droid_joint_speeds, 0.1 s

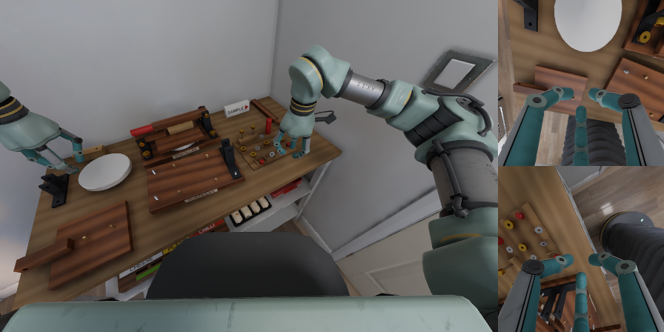R joints 90 33 -77 106 -135 128 53, 483 -140 174, 4 -2 -100, -90 43 -5, 28, tips 0 -22 146, 19 11 147, -19 11 146. L joints 112 78 -98 103 -128 128 -38, 402 479 209, 0 0 -100, 96 -29 0, 28, tips 0 22 146, 19 -11 147, -19 -11 147. Torso joints 383. Base. Camera 103 -1 553, 64 -1 -77, -1 -100 0

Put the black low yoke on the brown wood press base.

[0.00, 0.01, 0.00, 0.00, 0.00, 0.00, 0.00, 0.81, 0.000, 0.000, 0.000, 0.000, 0.000, 0.000, 0.000, 0.000, 0.000, -0.06, 0.05, -0.03, -0.18, -0.05, -0.07, 0.06, 0.80, 0.000, 0.000, 0.000, 0.000, 0.000, 0.000, 0.000, 0.000, 0.000, 0.000, 0.000, 0.000, 0.00]
